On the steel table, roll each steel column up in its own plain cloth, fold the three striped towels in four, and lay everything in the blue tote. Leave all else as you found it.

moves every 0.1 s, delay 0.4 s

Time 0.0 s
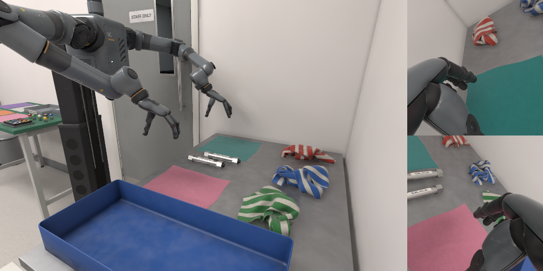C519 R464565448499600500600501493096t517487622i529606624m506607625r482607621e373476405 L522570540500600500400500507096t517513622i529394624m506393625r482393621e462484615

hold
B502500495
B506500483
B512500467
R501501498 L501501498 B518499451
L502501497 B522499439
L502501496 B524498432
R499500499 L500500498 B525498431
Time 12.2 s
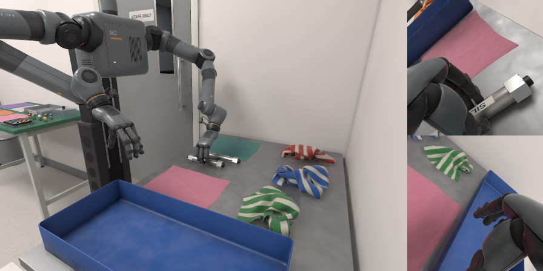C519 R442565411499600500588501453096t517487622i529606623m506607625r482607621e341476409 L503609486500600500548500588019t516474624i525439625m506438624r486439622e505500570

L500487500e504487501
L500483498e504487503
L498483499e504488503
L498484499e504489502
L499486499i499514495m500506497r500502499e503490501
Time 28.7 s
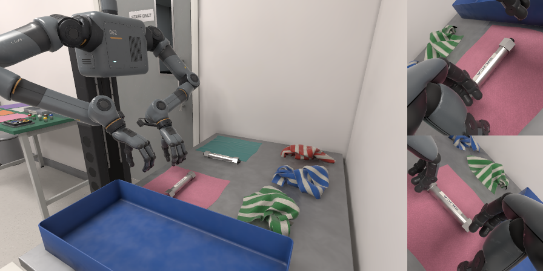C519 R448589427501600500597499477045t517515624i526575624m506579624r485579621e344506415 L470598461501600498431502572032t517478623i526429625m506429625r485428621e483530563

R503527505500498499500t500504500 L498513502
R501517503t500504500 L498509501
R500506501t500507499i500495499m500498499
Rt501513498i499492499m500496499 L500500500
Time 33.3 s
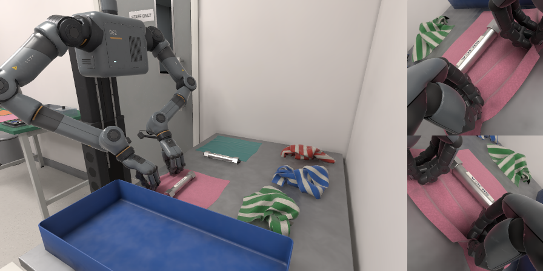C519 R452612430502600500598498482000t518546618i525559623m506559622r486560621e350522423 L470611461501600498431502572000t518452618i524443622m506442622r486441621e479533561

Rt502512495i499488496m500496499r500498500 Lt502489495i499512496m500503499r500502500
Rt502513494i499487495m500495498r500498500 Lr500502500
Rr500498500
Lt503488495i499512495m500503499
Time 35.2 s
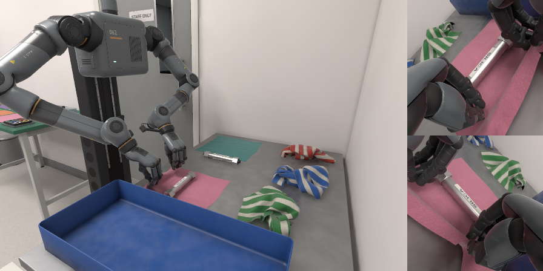C519 R456603428502600500598498482000t518546620i524558624m506556623r487553621e352517417 L473603459501600498431502572000t517459623i524446625m506447625r487449621e483530561

hold
Rt502515493 Lt501498500
Rm500494497
Rt502515493
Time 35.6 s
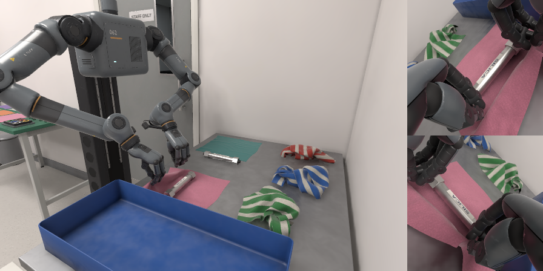C519 R458600426502600500598498482000t518546620i524558624m506556623r487553621e354515415 L476600458501600498431502572000t516457623i524447624m506448624r487449621e485529560

L500499501
L498499502t500499500i500501500m500499500r500498500
L497500504t500501500i500500499m500498500r500497500
L496502504t500509500i501494500m500492500r499491500
L496502504t500503500i500499500m500498500r500497500
L496502504t500507500i501494500m500494500r499494500
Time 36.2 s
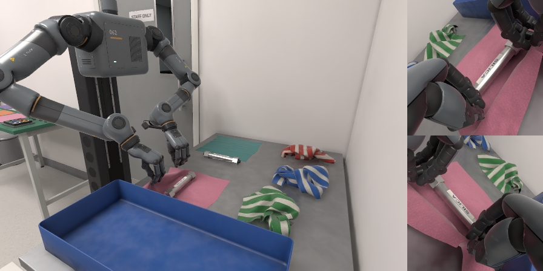C519 R458600426502600500598498482000t518546620i525558625m506556624r487552621e354515415 L476600458501600498431502572000t517458623i524447624m506448624r487449621e485529560

L497503504t500503500i500498500m500498500r500498500
L497503504t500508500i501492500m500492500r499492500
L497503503t500502500i500498500m500498500r500498500
L498503502t500507500i501494500m500494500r499494500
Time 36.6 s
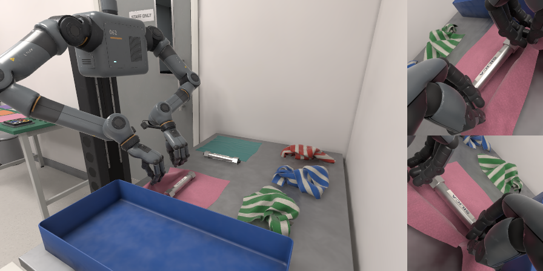C519 R458600426502600500598498482000t518546620i525558625m506556624r487552621e354515415 L474600459501600498431502572003t517463623i524443625m506443624r487443621e484529562

L498504502t500502500i500498500m500498500r500498500
L498504502t500508500i501493500m500493500r499493500
L499505501t500508500i501492500m500492500r499492500
L499505501
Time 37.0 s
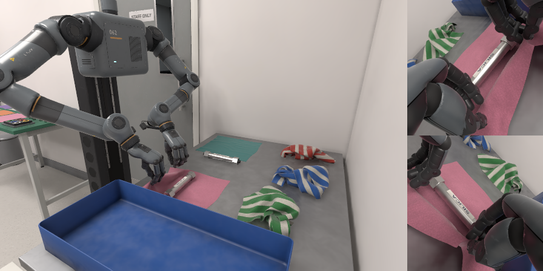C519 R458600426502600500598498482000t518546620i525558625m506556624r487552621e354515415 L473601461501600498431502572014t517468623i525438624m506438624r486437621e484530563

L499506501
L499507500
L500508500
L500508500
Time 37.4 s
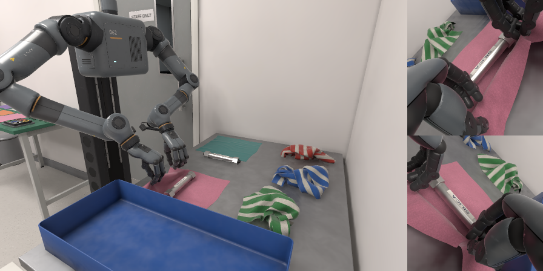C519 R458600426502600500598498482000t518546620i525558625m506556624r487552621e354515415 L472603461501600498431502572027t516475623i525432624m506431624r485431621e483530563

L500509500
L500511500e498501496
L500511500
L500507500
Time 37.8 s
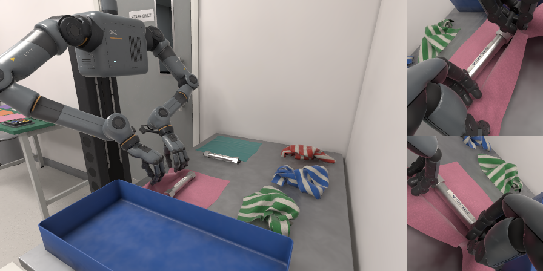C519 R458600426502600500598498482000t518546620i525558625m506556624r487552621e354515415 L472607462501600499431502572034t516479623i526428624m506428624r485427621e481532562

hold
hold
Lt501497500i500501500m500502500r500502500
Lt501495500i500504500m500505500r500505500
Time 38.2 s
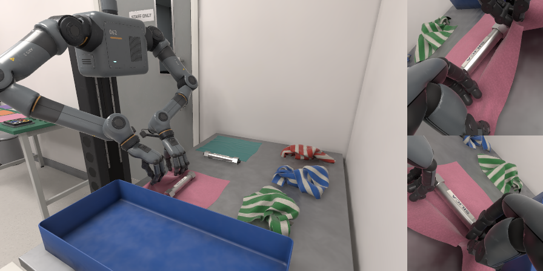C519 R458600426502600500598498482000t518546620i525558625m506556624r487552621e354515415 L472611461501600498431502572034t516479623i526428624m506428624r485427621e481532561

hold
Lt500496500i500504500m500505500r500505500
Lt500497500i500504500m500505500r500505500
Lt500497500i500504500m500505500r500505500
Lt500497500i500504500m500505500r500505500
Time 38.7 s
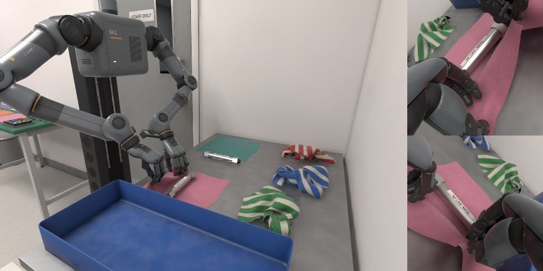C519 R458600426502600500598498482000t518546620i525558625m506556624r487552621e354515415 L472611461501600498431502572027t517475623i526431624m506431624r485431621e481532561

Lt500497500i500504500m500505500r500505500
Lt500497500i500504500m500505500r500505500
Lt500496500i500504500m500505500r500505500
Li500504500m500505500r500505500
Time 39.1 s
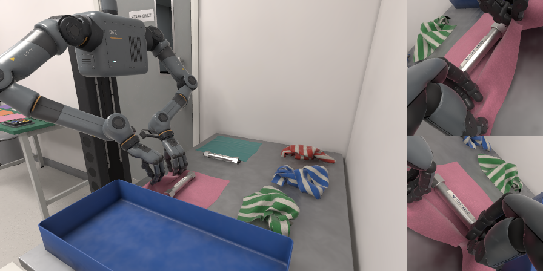C519 R458600426502600500598498482000t518546620i525558625m506556624r487552621e354515415 L472611461501600498431502572019t516472623i525435624m506437624r486437621e480532561

Lt500496500i500504500m500505500r500505500
Lt500496500i500504500m500505500r500505500
Lt500496500i500505500m500505500r500505500
Lt500496500i500505500m500505500r500505500
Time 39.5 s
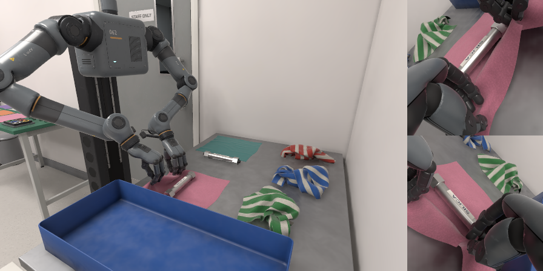C519 R458600426502600500598498482000t518546620i525558625m506556624r487552621e354515415 L472611461501600498431502572011t516469623i525439624m506443625r486442621e480532561

Lt500496500i500505500m500505500r500505500
Lt500496500i500505500
Lt501496501i500505500
Lt501495500i500505499
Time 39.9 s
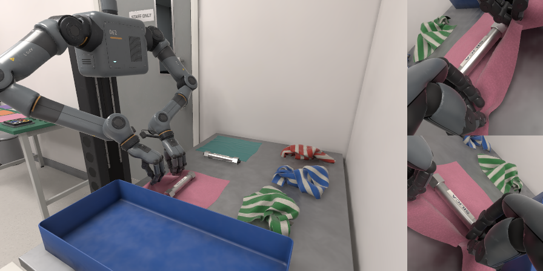C519 R458600426502600500598498482000t518546620i525558625m506556624r487552621e354515415 L472611461501600498431502572000t516464623i524445625m506449625r487449621e480532561

Lt500494500
Lt500492499
Lt502483494i499509496m500505497
Lt505469485i499518491m500510494
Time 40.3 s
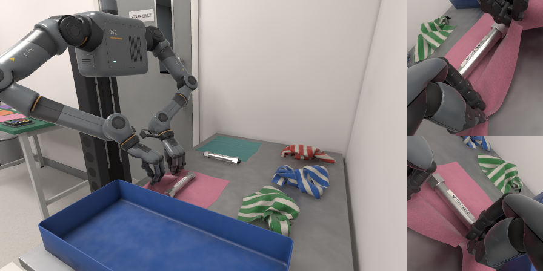C519 R458600426502600500598498482000t518546620i525558625m506556624r487552621e354515415 L472611461501600498431502572000t516461624i524450625m506451625r487452621e480532561

Lt507457475i498525487m500514492
Lt508459476i498524487m500512493
Lt508462477
hold
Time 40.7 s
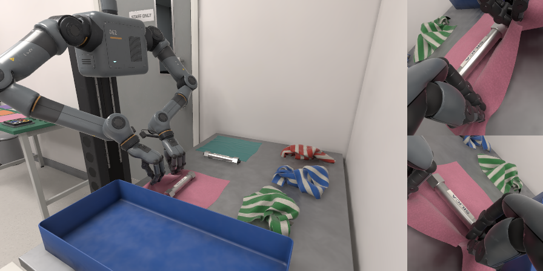C519 R458600426502600500598498482000t518546620i525558625m506556624r487552621e354515415 L472611461501600498431502572000t516459624i524451624m506452625r487452621e481532561

hold
L501498501
L501495500
L502492499t508463478
L502491499
L502490498
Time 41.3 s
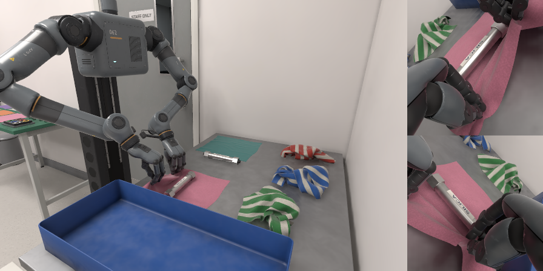C519 R458600426502600500598498482000t518546620i525558625m506556624r487552621e354515415 L472611461501600498431502572000t515455623i524451624m506453624r487452621e480532561

L503490498
L504489497
L506489496t502503501i500498500m500496500r500496500
L507489495
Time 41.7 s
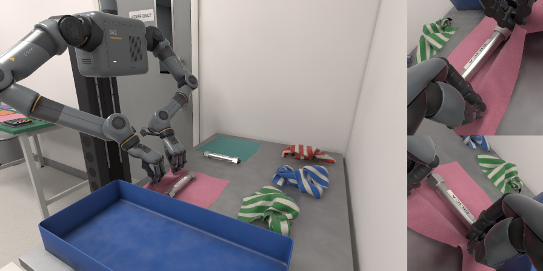C519 R458600426502600500598498482000t518546620i525558625m506556624r487552621e354515415 L472608461501600498431502572000t515455623i524451625m506453625r487452621e481532562

L507489494m500497500
L505493496t501493497i500506498m500501499r500499500e506495496
Lt502488496i499508497m500503499
Lt501491497i499506498m500502499
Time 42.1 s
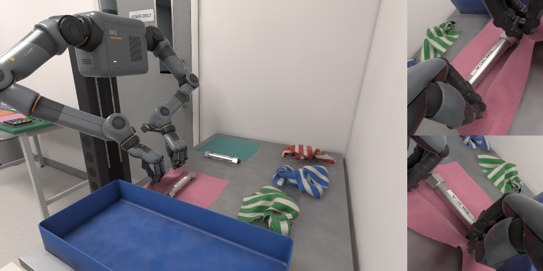C519 R458600426502600500598498482000t518546620i525558625m506556624r487552621e354515415 L475603460501600498431502572000t516456623i524448625m506451625r487451621e483530562

Lt501495498i500504498m500501499
Lt500501500i500501500m500499500
Lt500501499
Lt500499499i500502499
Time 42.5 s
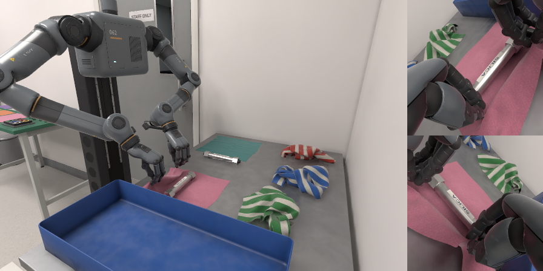C519 R458600426502600500598498482000t518546620i525558625m506556624r487552621e354515415 L476601458501600498431502572000t516457623i524448625m506450624r487448621e485529561

hold
Lt500500499i500499500
Lt512493498i501489503m500495502r500499500
Lt534481490i504454501m500472507r499489504
Lt545468478i507426484m500433501r496451503
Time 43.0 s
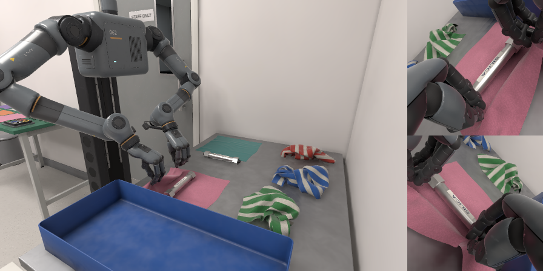C519 R458600426502600500598498482000t518546620i525558625m506556624r487552621e354515415 L476601458501600498431502572000t516458623i524448625m506449624r487448621e485529561

Lt536459465i508428472m500414483r493425489
Lt510456460i505454473m500432476r493425473
Lt497469472m500465479r496456477
Lt492484486i501493493m500488490r498483487
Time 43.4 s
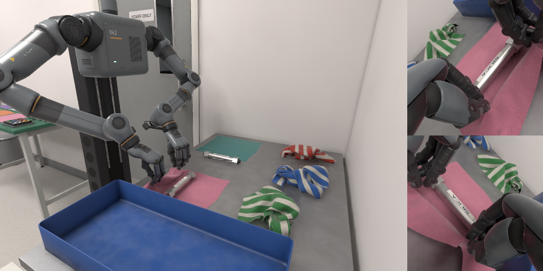C519 R458600426502600500598498482000t518546620i525558625m506556624r487552621e354515415 L476601458501600498431502572005t539448619i526420629m506433630r486442624e485529561

Lt495494496i500497496m500496496r499492492
L498500501i500497496m500497496
R501499500 L484501506498500497500t498498499i500500499m500497496
R501498499 L469502511495499495500i500501500m500496496
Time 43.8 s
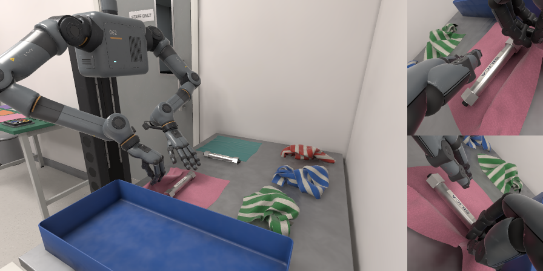C519 R458600426502600500598498482000t518546620i525558625m506556624r487552621e354515415 L476600458501600498431502572028t563401576i533360601m506353609r479361603e485529561

R501497499 L462504513494499494500
R502496499 L463506512494499494500i501496495e483513505
R503497499 L466507510494499494500m500497496e484511502
R503498498 L469509509494499495500m500499498e483511501
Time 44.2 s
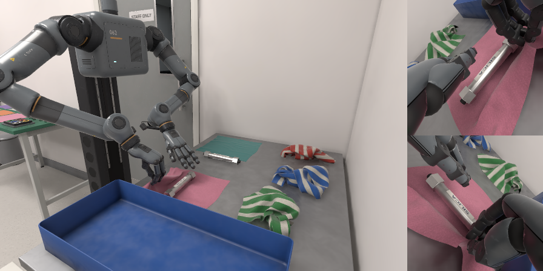C519 R459600426502600500598498482000t518546620i525558625m506556624r487552621e354515415 L472601460504600496431505572025t559397574i533361601m506351607r478356597e484530561

R504497498 L469512508495499495500m500500499
R505496498 L469514507496499495500
R505496498 L470516506496499496500
R505496497 L472519505495499496500
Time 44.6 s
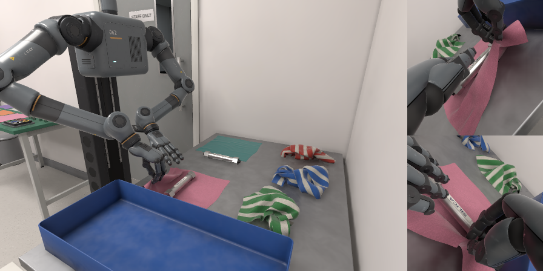C519 R460599426502600500598498482000t518546620i525558625m506556624r487552621e355515414 L457603464513598487431518570027t558397574i533361601m506347601r478356597e476535564

R504496497 L477520503496499496500
R504497498 L482519501496499496500
R503498498 L488517500e487504491
R503499499 L492515499e491502491
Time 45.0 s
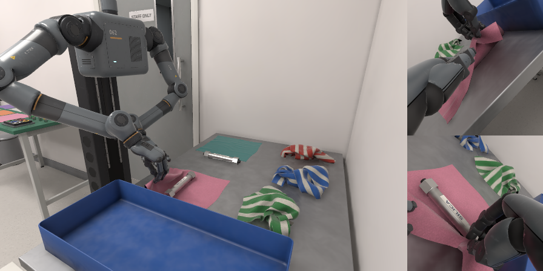C519 R462597425502600500598498482000t518546620i525558625m506556624r487552621e356514413 L444609467520596481431528567027t558397574i533360600m506347601r478356597e467541563

L495513498
R501500500 L497512498
L499507499
hold
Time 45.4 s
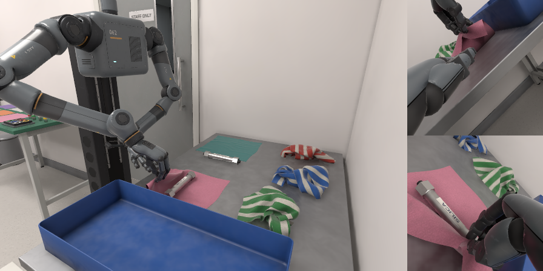C519 R463596424502600500598498482000t518546620i525558625m506556624r487552621e358514412 L437617467525594476432534565027t558397574i533360600m506347601r478356597e458544560

hold
L496502491498500502500
L492504482496500504500
L492504479496500504500
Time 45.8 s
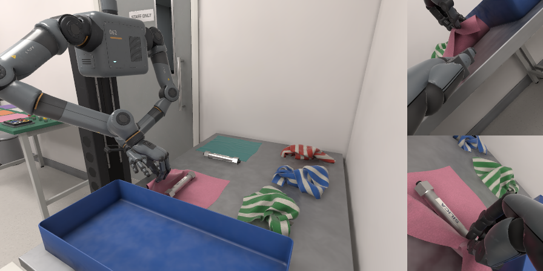C519 R464596424502600500598498482000t518546620i525558625m506556624r487552621e358514412 L436621466525594477432534565027t558397574i533360600m506347601r478356597e456545558

R500500499 L495504480496500504500
L499502484495500504500
L504501488495500504500
L509501489497500503500
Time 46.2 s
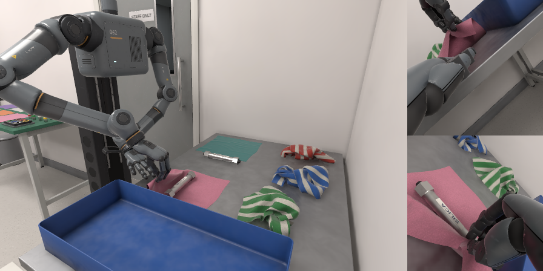C519 R464596424502600500598498482000t518546620i525558625m506556624r487552621e358514412 L434622461522594473431534563027t558397574i533360600m506347601r478356597e453545555

L514500489
L519500488e509496492
L521500487e510495491
L520499488
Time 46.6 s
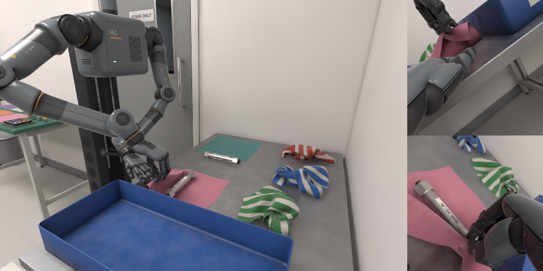C519 R464596424502600500598498482000t518546620i525558625m506556624r487552621e358514412 L435623453516593467429534561027t558397574i533360600m506347601r478356597e452544550

L518499491
L515498495
L512497500
L511496506
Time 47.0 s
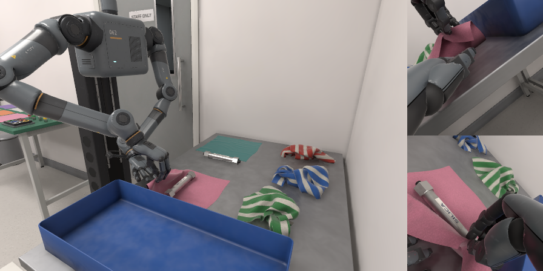C519 R464596423502600500598498482000t518546620i525558625m506556624r487552621e358514412 L442623449516593467428534561027t558397574i533360600m506347601r478356597e454543548

L512495510
L513494511
L513494511
L511494510501499498500
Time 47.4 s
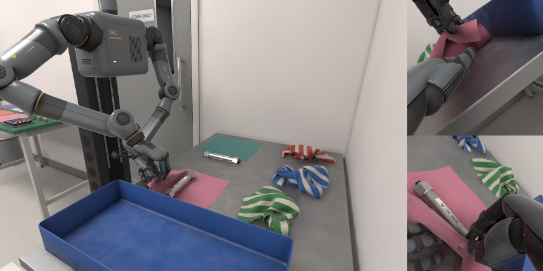C519 R464596423502600500598498482000t518546620i525558625m506556624r487552621e358514412 L449623447516593467428534561027t558397574i533360600m506347601r478356597e457542547

L510494509503498496500e507498504
L510494509504497495500e506498502
L511494509504497494500
L512493509504498494500
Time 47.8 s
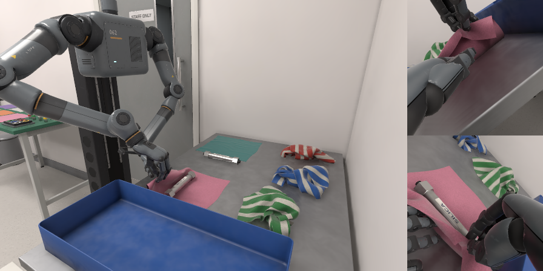C519 R464596424502600500598498482000t518546620i525558625m506556624r487552621e358514412 L454620452516593467429534561027t558397574i533360600m506347601r478356597e463541553

L510493509503498495500
L506496506502498497500
hold
hold
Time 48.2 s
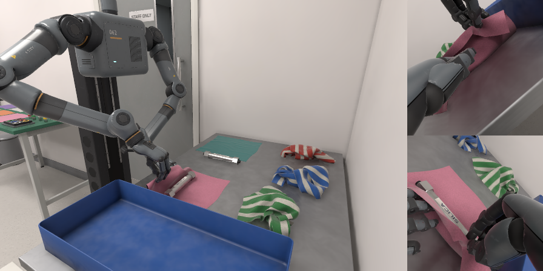C519 R464596423502600500598498482000t518546620i525558625m506556624r487552621e358514412 L459617456525593473429536560027t558397574i533360600m506347601r478356597e466540555

hold
hold
hold
hold
